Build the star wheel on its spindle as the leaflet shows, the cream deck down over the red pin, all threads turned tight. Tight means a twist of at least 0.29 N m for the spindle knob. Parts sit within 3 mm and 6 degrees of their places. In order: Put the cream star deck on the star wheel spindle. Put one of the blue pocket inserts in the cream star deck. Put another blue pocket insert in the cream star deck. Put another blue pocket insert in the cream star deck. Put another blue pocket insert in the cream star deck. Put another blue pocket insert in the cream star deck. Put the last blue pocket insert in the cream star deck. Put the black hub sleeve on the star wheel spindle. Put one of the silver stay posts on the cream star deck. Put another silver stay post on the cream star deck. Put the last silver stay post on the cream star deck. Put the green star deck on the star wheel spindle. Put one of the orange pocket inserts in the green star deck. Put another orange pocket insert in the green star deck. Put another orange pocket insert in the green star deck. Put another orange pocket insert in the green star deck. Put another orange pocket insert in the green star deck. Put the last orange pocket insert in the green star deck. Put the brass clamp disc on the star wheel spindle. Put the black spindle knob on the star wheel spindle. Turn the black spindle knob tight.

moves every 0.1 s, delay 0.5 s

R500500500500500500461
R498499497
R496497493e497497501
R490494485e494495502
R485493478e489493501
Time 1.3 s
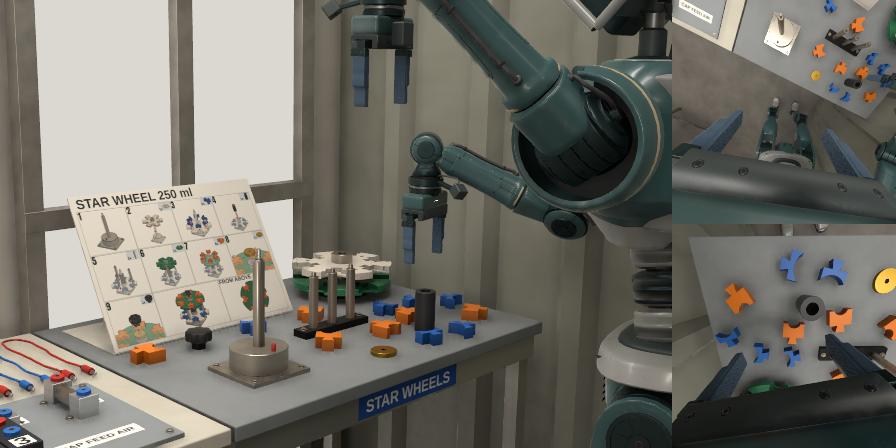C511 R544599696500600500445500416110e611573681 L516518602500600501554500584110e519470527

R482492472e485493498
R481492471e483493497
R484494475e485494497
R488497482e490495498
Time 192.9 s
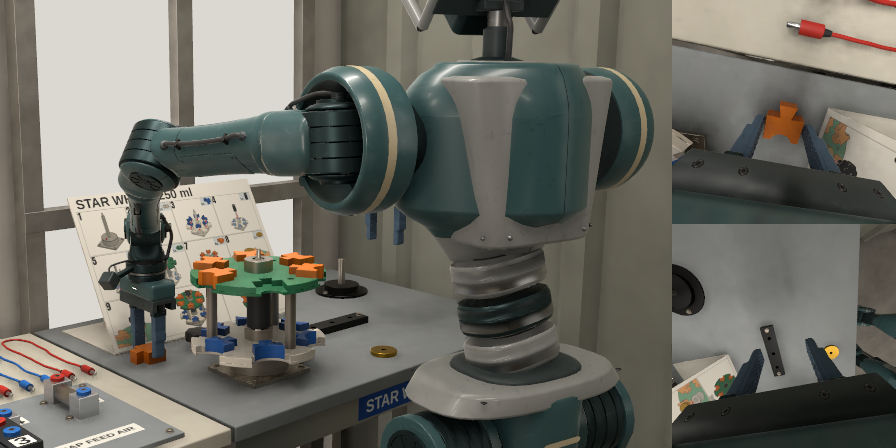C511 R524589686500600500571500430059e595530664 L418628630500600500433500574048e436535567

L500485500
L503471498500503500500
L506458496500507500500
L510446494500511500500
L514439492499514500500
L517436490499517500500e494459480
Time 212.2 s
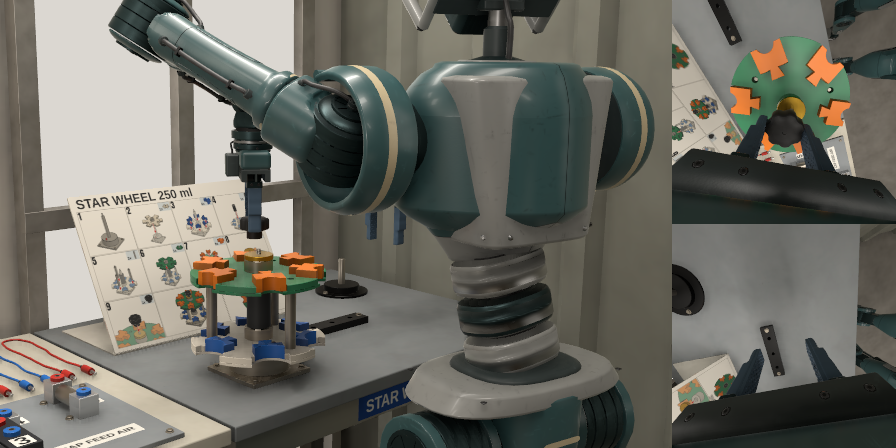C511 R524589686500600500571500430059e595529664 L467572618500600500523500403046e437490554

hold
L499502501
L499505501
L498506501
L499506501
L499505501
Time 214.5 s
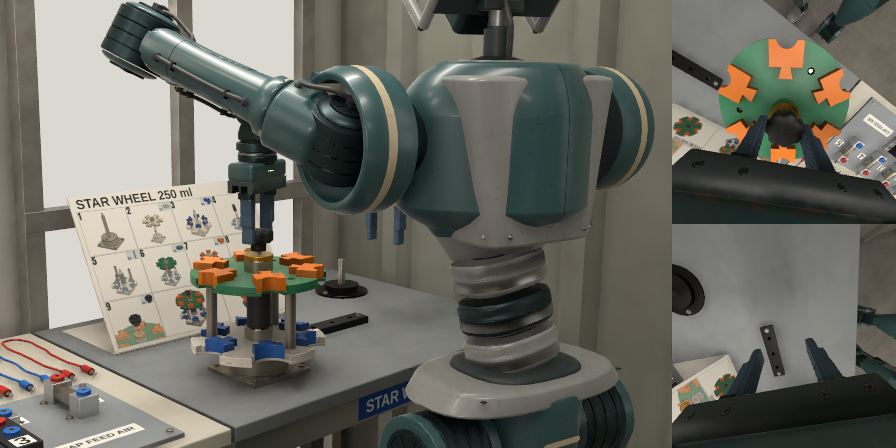C511 R524589686500600500571500430059e595529664 L467575618500600501440500420046e434497554

L497501499499541500500
L497501499499528500500
L496501499499520500500
L496501499499519500500
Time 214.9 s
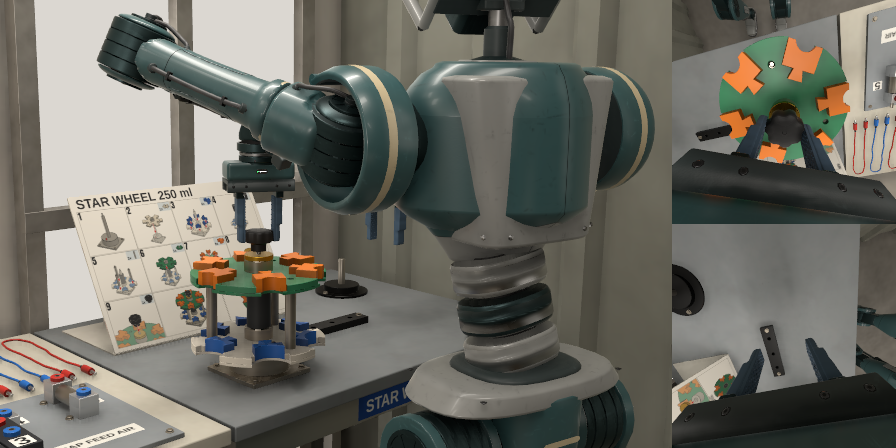C511 R524589686500600500571500430059e595529664 L468575618500600501401500489046e432500554

L496501499499518500500
L496501499499521500500
L496501499499533500500e499502500
L496501500499547500500e499503500
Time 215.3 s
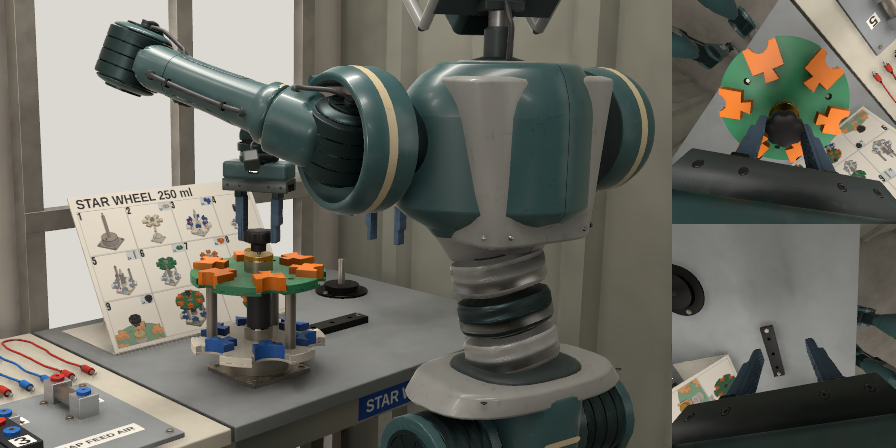C511 R524589686500600500571500430059e595529664 L468575618500600501407500536046e432503554

L496501500499555500500e499505501
L495501500499554500500e499506501
L495501500499541500500
L495501501499528500500
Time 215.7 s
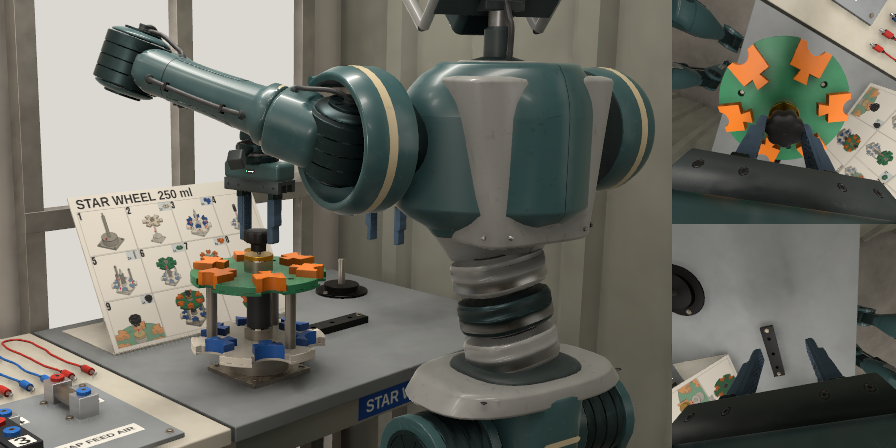C511 R524589686500600500571500430059e595529664 L468575618500600501425499566046e431504553

L495501501499520500500
L495501501499518501500
L495501501499518501500
L495501501499521501500
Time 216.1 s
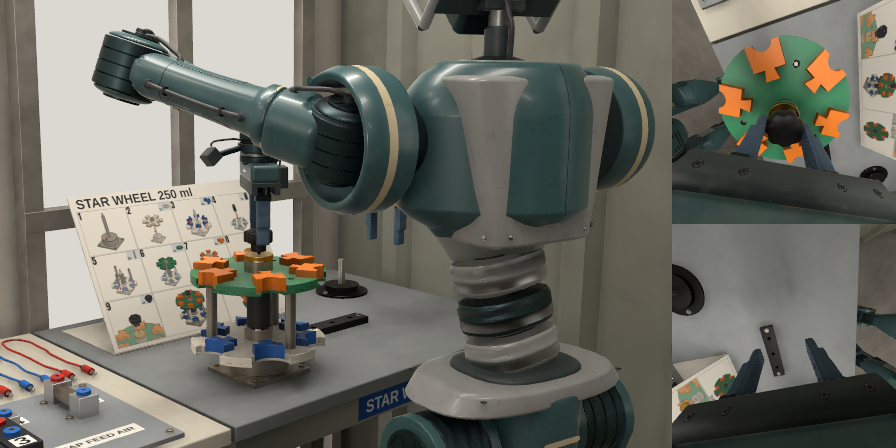C511 R524589686500600500571500430059e595529664 L468575617500600501486499599046e430506553

L495501502499533501500
L495501502499544501500
L495501502499540501500e500501501
L495501502499528501500
